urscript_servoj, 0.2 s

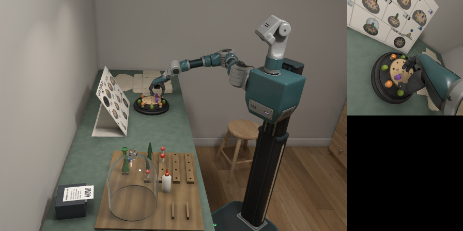R joints 94 131 -108 94 69 -40 24, 159 -718 112, -2 -3 -100, 62 -79 1, 41, tips 15 19 124, 24 75 125, 7 75 125, -10 40 66, -21 39 59. Torso joints 712. Base. Camera 1236 729 965, -56 -67 -49, -78 62 6
servoj([1.6456, 2.2914, -1.8875, 1.6374, 1.1972, -0.6980, 0.4260])
rq_move(147)
set_thumb([0.015, 0.019, 0.124])
set_index([0.024, 0.075, 0.125])
set_middle([0.007, 0.075, 0.125])
set_ring([-0.010, 0.040, 0.066])
set_little([-0.021, 0.039, 0.059])
set_torso([0.712])
set_base([0.000, 0.000, 0.0000])

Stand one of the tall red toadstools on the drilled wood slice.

servoj([1.6550, 2.2947, -1.8950, 1.8490, 1.0065, -0.8005, 0.6917])
rq_move(148)
set_middle([0.007, 0.074, 0.125])
set_ring([-0.010, 0.040, 0.065])
set_torso([0.711])
set_base([0.000, 0.000, -0.0001])
